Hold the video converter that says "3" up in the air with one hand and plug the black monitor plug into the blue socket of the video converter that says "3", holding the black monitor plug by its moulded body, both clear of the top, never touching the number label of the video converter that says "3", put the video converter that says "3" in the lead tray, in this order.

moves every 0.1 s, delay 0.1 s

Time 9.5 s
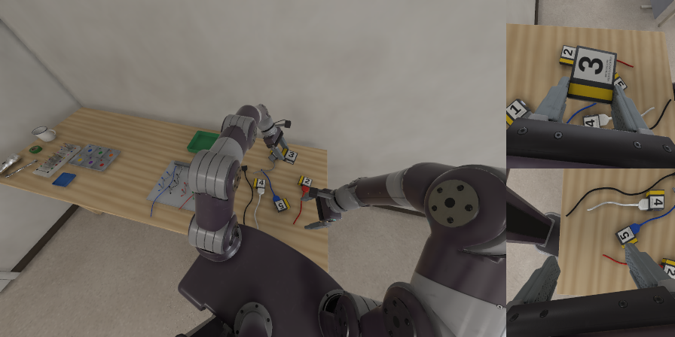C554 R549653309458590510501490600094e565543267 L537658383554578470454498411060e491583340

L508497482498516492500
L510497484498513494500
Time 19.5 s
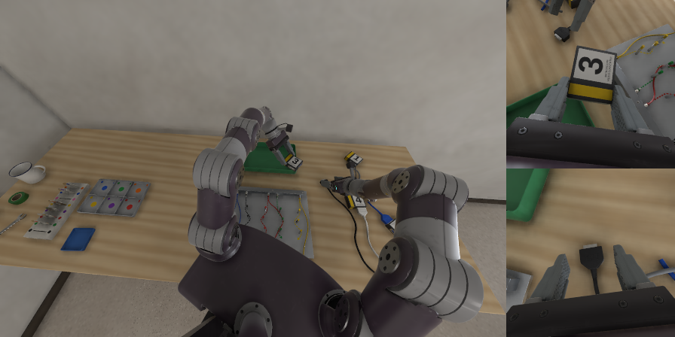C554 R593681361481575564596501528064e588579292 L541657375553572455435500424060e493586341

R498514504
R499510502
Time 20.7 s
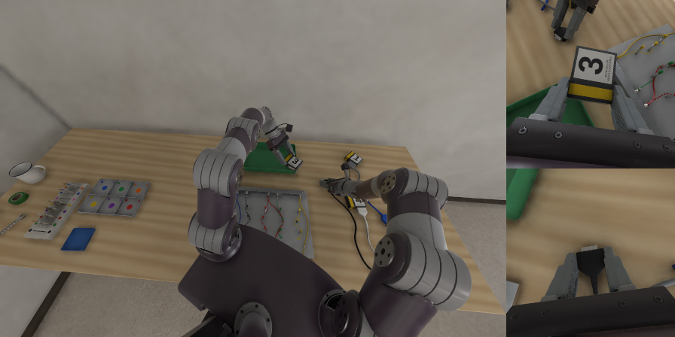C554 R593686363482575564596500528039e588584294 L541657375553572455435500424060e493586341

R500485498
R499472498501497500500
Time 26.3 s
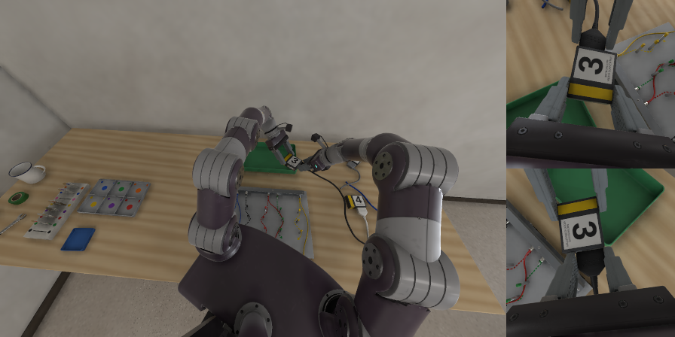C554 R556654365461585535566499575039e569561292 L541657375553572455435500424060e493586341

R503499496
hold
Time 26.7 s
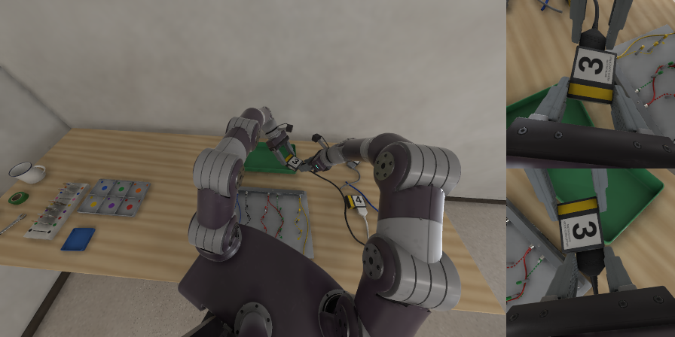C554 R557654364461585535566499575039e569561292 L542657375553571454435500424060e493586341

hold
hold
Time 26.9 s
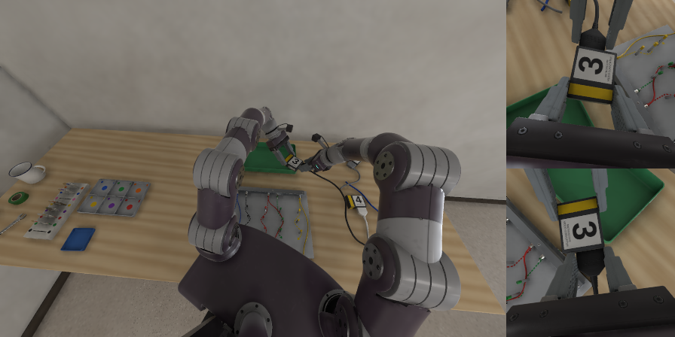C554 R557654364461585535566499575039e569561292 L542658375553571454435500424060e494586341

R500499499500500500525
R499498499
R502491497
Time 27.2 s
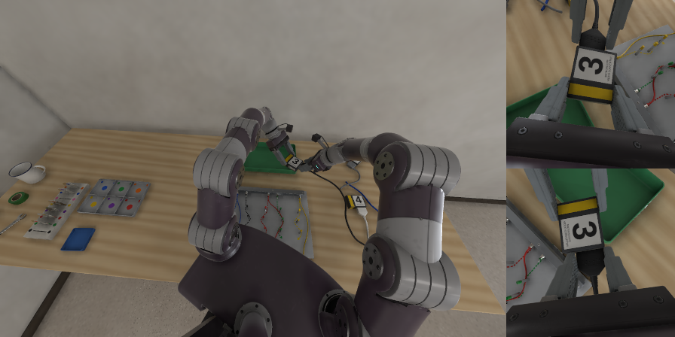C554 R557654365461585535566499575062e569561292 L541658375553572455435500424060e493586341

R506482493
R509469489501503501500
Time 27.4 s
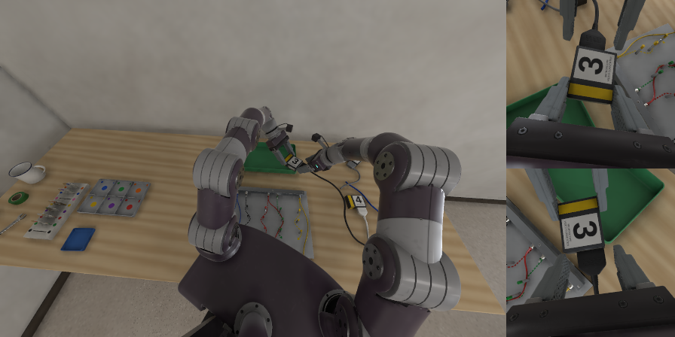C554 R558652364461585535566499575064e569559290 L541657375553572455435500424060e493586341

R511459486503507503500 L499498499
R512455482504511504500 L494498503500499500500
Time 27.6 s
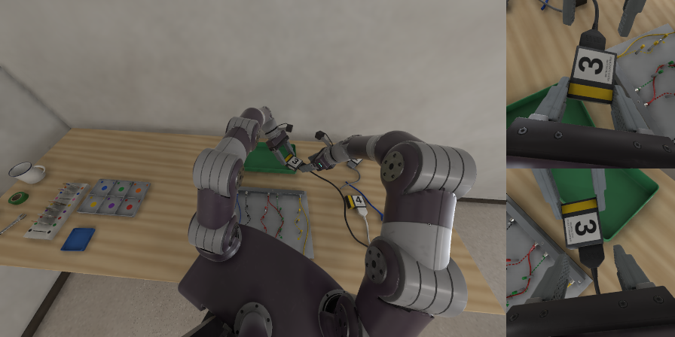C554 R559645362461584537568499573064e569553284 L541658375553572455435500424060e493586341

R513459476504512504500 L487498509500498500500
R512472467504512504500 L477499518501497500500
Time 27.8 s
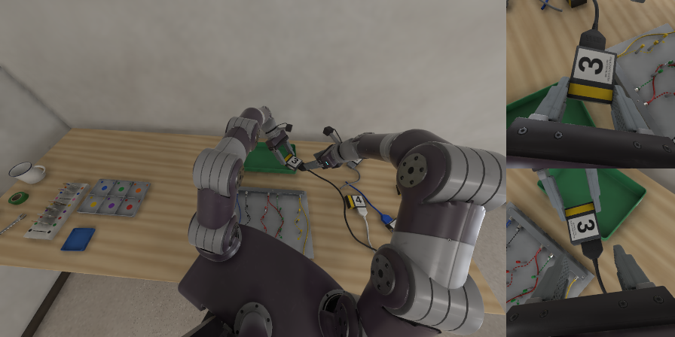C554 R562636358462582543574499567064e569547277 L539657376553572455436500423060e492586342

R511486459504511504500 L468500526502496500500
R509501458504511504500 L463503529501495501500
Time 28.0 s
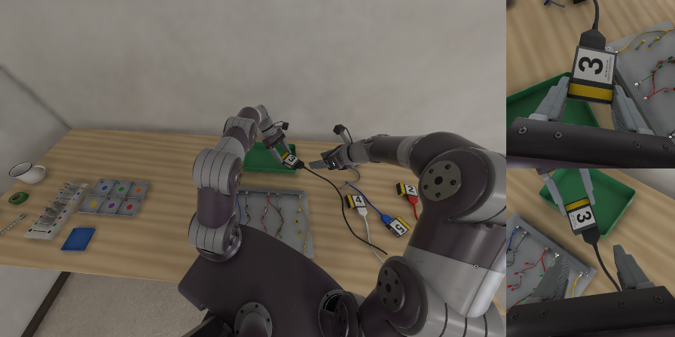C554 R565631351464579549580499560064e569542268 L534657381554572457437500422060e489588345

R507510461504510503500 L461506530501495502500
R506511469503508502500 L462511530502495502500
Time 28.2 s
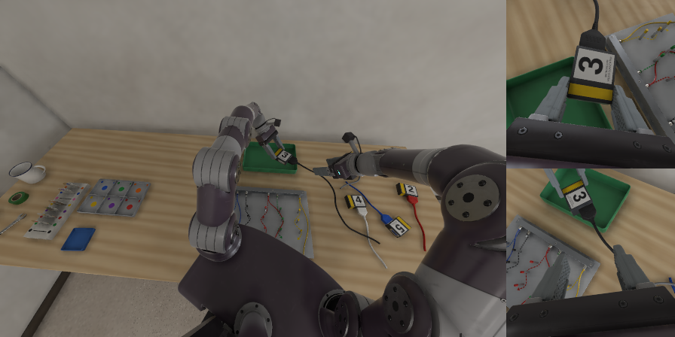C554 R567632343466576555584499554064e568541262 L526658387555573459440500420060e485591349

R505507478501505502500 L463516529502495501500
R503503488 L469522525502495501500
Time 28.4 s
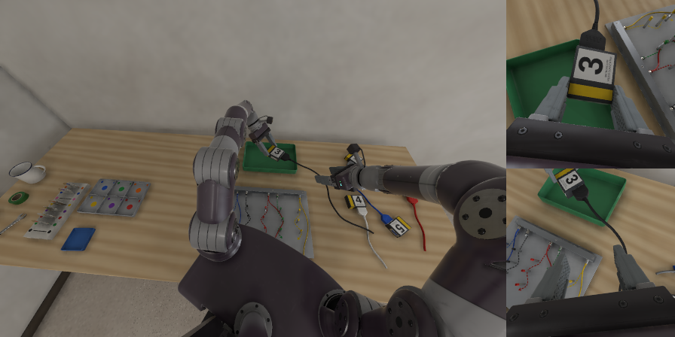C554 R568634337468575558587499549064e568541259 L518661394555574462443500418060e481596352

L475525520501495501500
R500500498500500500500 L484522513501496501500
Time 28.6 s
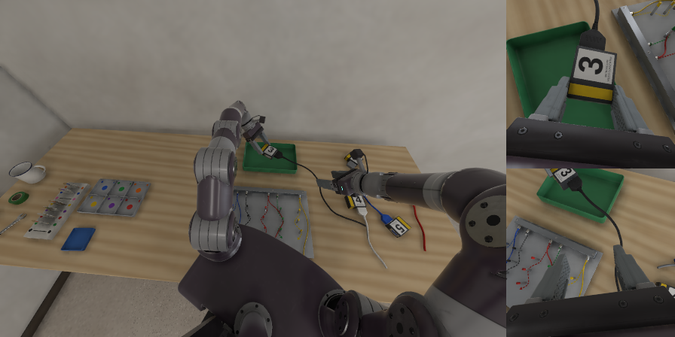C554 R568634335468575558587500549064e568541259 L512666399556575464445501416060e478602355

L491516506
L497508501
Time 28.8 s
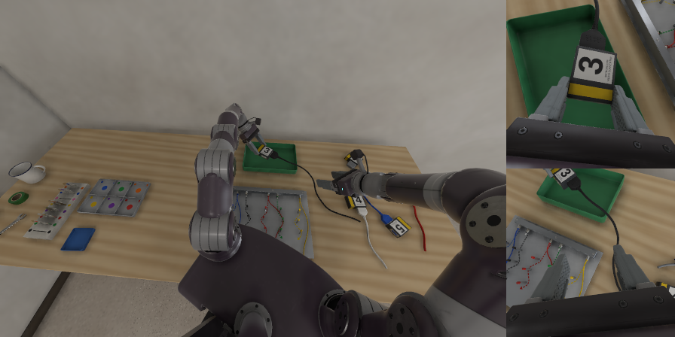C554 R568634335468574558587500548064e568541258 L509671401556575466448501415060e477605356

hold
hold
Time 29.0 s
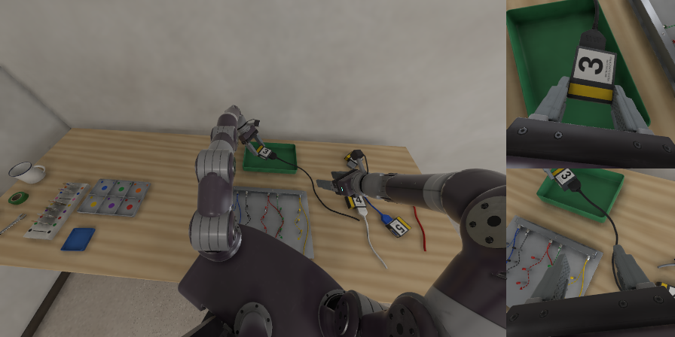C554 R568634335468574558587500548064e568541259 L508672401556575466448501415060e476606356

hold
L500499499
hold
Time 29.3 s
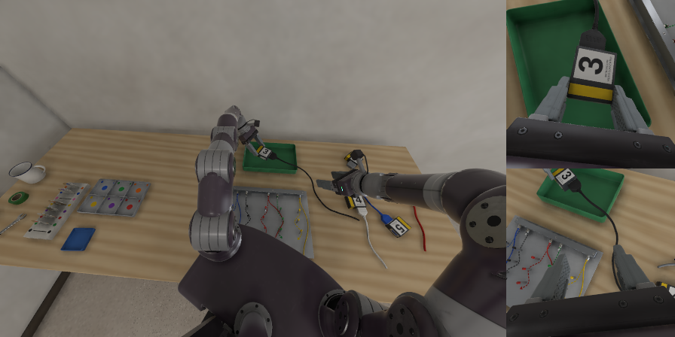C554 R568634335468575558587500549064e568541259 L508672401556576466448501415060e476606356

L499502499
L498508500
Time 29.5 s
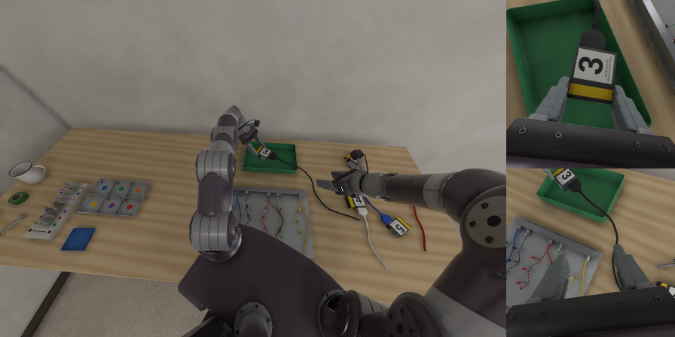C554 R568634335468575558587500549064e568541259 L508672402556575466448501415060e476606356

L497515500
L497519500
